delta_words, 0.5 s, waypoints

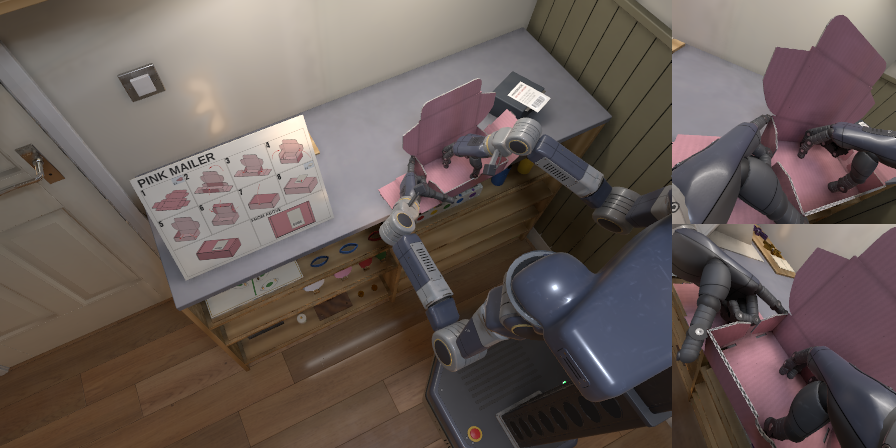R 303 1104 761, 0 100 1, -82 -1 57, 63, tips 15 8 125, 23 85 126, 7 87 126, -10 40 66, -21 39 60. L 228 1089 712, 82 42 39, 46 -6 -89, 96, tips 19 29 116, 23 -141 100, 5 -40 64, -10 -37 59, -21 -38 55. Base. Camera 1961, -4 88 47, 100 4 0

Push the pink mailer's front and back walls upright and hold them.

R right 2 down 8 near 1 tipnear 1 tipright 1 open 1t502502500i501501499m500504501r500500500l500500499 L right 1 down 9 near 2 cw 1t493499500i501502503m500500500r500500499l501500497 B500500500
